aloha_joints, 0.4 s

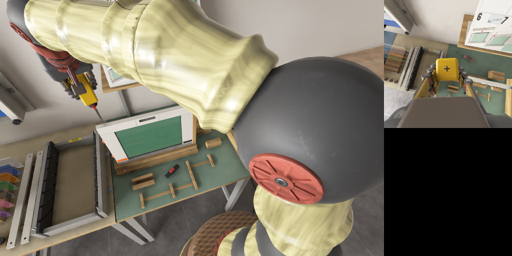R joints -36 1 10 87 -12 54 25, 577 334 498, 49 14 -86, 26 -97 -1, 41. Torso joints 166. Base. Head -19 52. Camera 47 170 870, 59 -20 -78, -32 -95 0
[-0.623, 0.018, 0.169, 1.513, -0.216, 0.945, 0.444, 0.31, 0.166, 0.000, 0.000, 0.000, -0.330, 0.900]

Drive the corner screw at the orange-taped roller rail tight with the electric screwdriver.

[-0.617, 0.012, 0.177, 1.528, -0.205, 0.926, 0.441, 0.24, 0.166, 0.000, 0.000, 0.000, -0.330, 0.900]
